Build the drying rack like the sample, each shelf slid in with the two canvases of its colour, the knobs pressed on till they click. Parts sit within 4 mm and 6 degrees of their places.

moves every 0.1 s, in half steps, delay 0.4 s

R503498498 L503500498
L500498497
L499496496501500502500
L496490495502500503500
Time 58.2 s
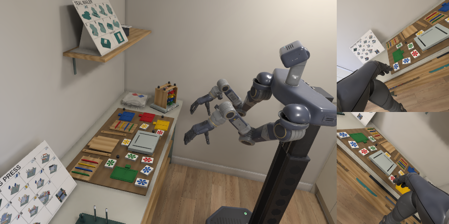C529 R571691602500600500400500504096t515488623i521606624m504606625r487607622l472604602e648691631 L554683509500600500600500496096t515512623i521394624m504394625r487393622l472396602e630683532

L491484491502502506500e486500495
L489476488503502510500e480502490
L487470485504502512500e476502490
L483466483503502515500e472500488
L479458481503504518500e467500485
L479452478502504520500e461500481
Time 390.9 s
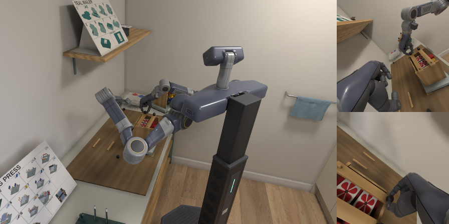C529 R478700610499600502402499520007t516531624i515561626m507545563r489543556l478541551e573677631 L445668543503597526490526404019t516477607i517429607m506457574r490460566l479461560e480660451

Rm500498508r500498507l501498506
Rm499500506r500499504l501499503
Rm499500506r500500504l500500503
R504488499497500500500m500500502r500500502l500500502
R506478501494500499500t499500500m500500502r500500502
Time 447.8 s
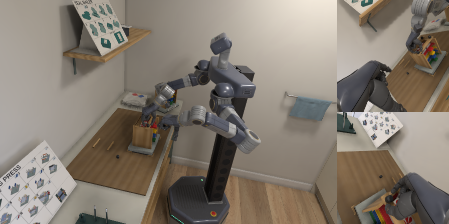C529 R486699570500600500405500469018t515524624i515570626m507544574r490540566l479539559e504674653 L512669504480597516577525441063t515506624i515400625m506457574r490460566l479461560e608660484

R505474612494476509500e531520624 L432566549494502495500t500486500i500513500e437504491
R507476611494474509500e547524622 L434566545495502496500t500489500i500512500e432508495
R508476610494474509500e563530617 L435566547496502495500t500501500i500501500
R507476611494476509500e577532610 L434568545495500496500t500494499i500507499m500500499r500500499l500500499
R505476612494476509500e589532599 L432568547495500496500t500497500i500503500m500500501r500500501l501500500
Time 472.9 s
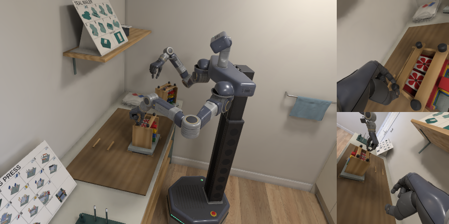C529 R489668691484597479441474424018t515524624i515570626m507544574r490540566l479539559e560683723 L471701573500600500574500433005t515468624i516440625m506456572r490460564l479461558e541654497

L503496498
L503494498m500500497r500499497l500499498
L502492499
Lt501482494m500500497l500499498
hold
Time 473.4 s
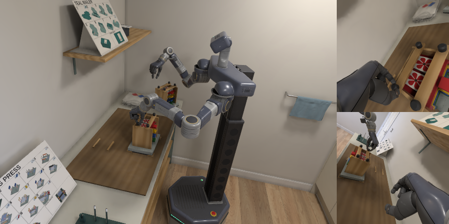C529 R489668691484597479441474424018t515524624i515570626m507544574r490540566l479539559e560683723 L471701573501600500574500433005t515468624i516440625m506456567r490460559l479461554e541654497

Lm500499498r500499499l500499499
hold
L503498498
L503502498r499498499
Lt501491497i502509497r500499500
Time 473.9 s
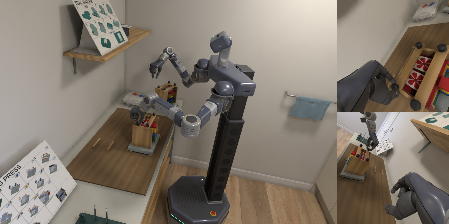C529 R489668691484597479441474424018t515524624i515570626m507544574r490540566l479539559e560683723 L471700573501600500574500433005t515468624i516440625m507456563r490459557l478459552e541654497

L503500500t500501500i500501500r500501500
Lt500502500i500499500
Lt500502500i499498500
L503500498t500503500i499497500
Lt500506500i500493500m500500502r500501502l500501501
Lt500505500i500494500m500503504r500501504l500500503
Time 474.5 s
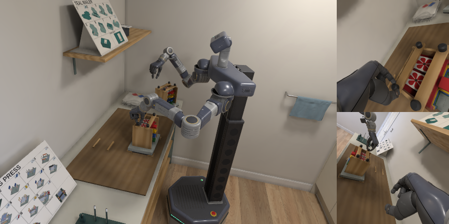C529 R489668691484597480441474424018t515524624i515570626m507544574r490540566l479539559e560683723 L471701573500600500574500433006t515469624i516439625m507455563r490458556l478458551e541654497

Lm500500505l501502505
Lm500500506r500500506l500501503
Lm500500506
Lm500500502r500500504l500500502
Lm500500502
